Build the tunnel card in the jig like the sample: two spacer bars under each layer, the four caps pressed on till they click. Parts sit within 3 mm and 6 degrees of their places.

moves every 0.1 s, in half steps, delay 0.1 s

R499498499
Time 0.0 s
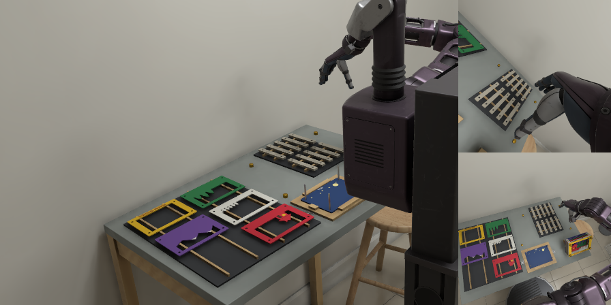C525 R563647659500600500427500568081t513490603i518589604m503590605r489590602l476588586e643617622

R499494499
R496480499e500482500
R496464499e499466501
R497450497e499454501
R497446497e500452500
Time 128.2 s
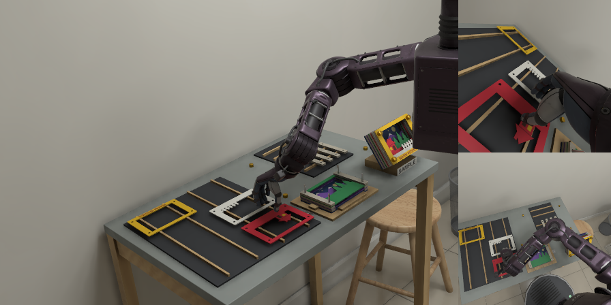C525 R503698581492600494430498571042t513512605i518566606m503566605r489567602l477568592e558629621

R490506495500514500500e488496474
R499500498500504500500e497496495
hold
hold
hold
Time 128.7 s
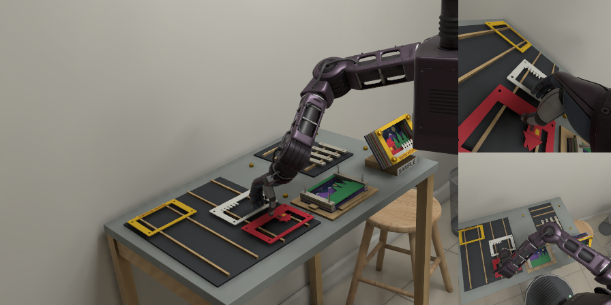C525 R501699580491600495437498578042t513512605i518566606m503566605r489567602l477568592e554627614

hold
R502500499
R503502501
hold
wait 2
R502514496
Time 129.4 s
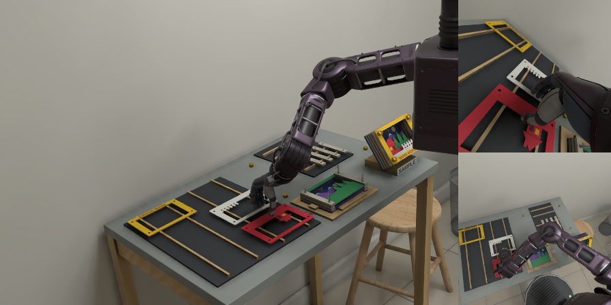C525 R501700580491600495437498578042t513512605i518566606m503566605r489567602l477568592e554628615

R504528495e508532497
R504532495e511540498
R502526499501498502500e509532499
R502516499
hold
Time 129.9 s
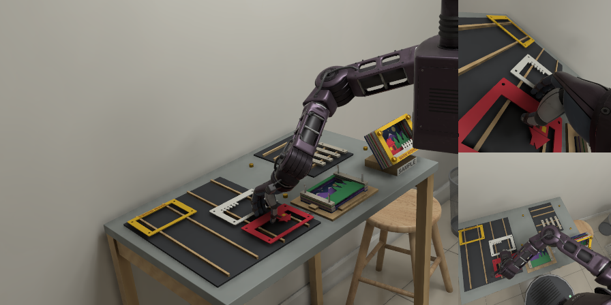C525 R501706580491600496437498577042t513512605i518566606m503566605r489567602l477568592e556634614

hold
hold
Rt500506500i500495500m500495500r500495500l500496500
hold
Rt500506500i500494500m500495500r500495500
Rt500505500i500494500m500495500r500495500l500496500
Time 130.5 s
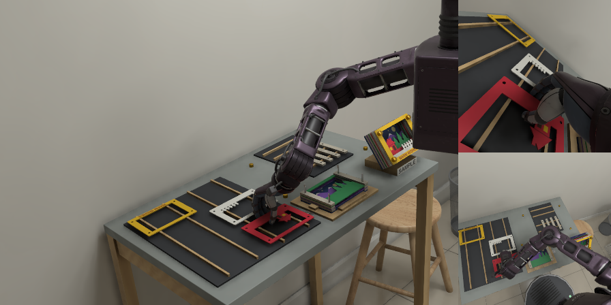C525 R501706580491599496437497577033t513517605i518562606m503562605r490563602l477565592e556635614

Rt500505500i500494500m500495500r500495500
Rt500500499i500499500m500495500r500496500l500496500
Rt500506498i499497499m500500499r500494500l500493500
Rt501512497i499495498m500500499
Rt501517496i500493498m500499499r500499500
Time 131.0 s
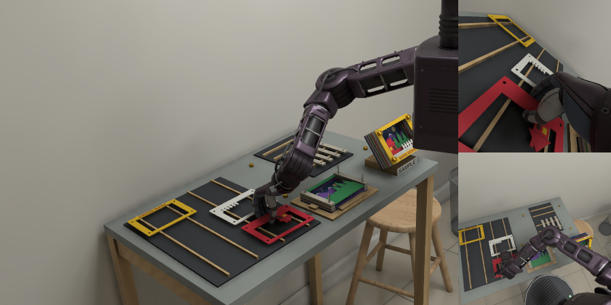C525 R501706580491599496437497577028t513518604i518558605m503559605r489557602l476558592e556635614

Rm500497499r500499500
R502490499t500514497r500498499
R502472499e493472504
R500454500e489450505
R499442498e487440501
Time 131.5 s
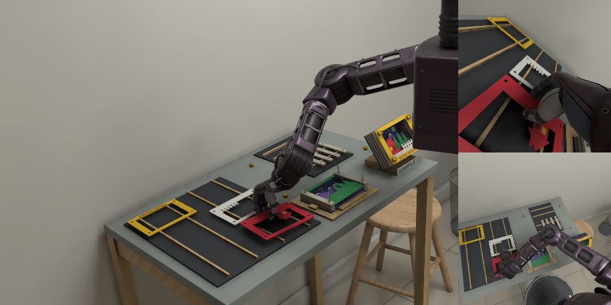C525 R501702580491599496437497577027t513519604i518559605m503559605r489557602l476555592e555632615

R501452497e491450501
R501476497e496472500
hold
R502498499
hold
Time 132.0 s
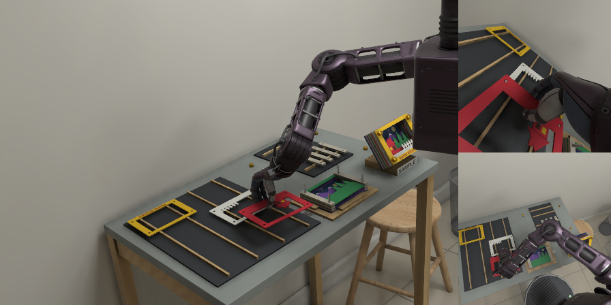C525 R501695580491599496437497577027t513519604i518559605m503559605r489557602l476555592e554623615

hold
R510494501500484500500t499513497e510498522
R520488506500470500500e514482536
R527486509500464500500e517472541
R527490509500462500500e517472541
